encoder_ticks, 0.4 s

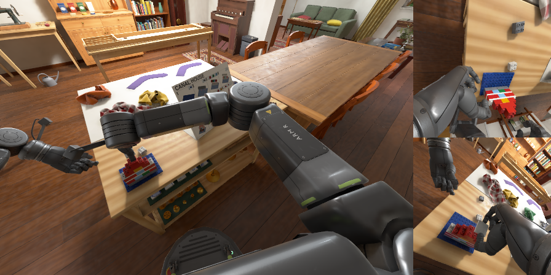R joints 93 -3 -93 91 -126 74 -102, 437 183 167, -1 5 -100, 92 40 1, 15, tips 17 26 107, 17 67 108, 6 45 64, -10 41 58, -22 41 53. L joints 54 57 -47 67 107 -92 72, 475 334 111, -25 -94 -25, -23 -20 95, 28, tips 16 -17 107, 16 -76 108, 6 -43 74, -10 -40 66, -21 -39 60. Torso joints 280. Base. Head -13 46. Camera 95 -15 588, 64 -16 -75, -23 -97 1
3107,2015,986,3087,617,2885,890,15,17,26,107,17,67,108,6,45,64,-10,41,58,-22,41,53,2660,2695,1514,2805,3266,1000,2864,28,16,-17,107,16,-76,108,6,-43,74,-10,-40,66,-21,-39,60,280,0,0,2048,1895,2571

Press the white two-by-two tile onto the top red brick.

3062,1994,991,3080,571,2922,869,0,17,28,105,17,63,107,6,45,64,-11,42,57,-21,40,53,2661,2695,1515,2807,3266,1000,2866,28,15,-17,107,16,-76,108,6,-43,74,-10,-40,66,-21,-40,59,279,0,0,2048,1895,2571
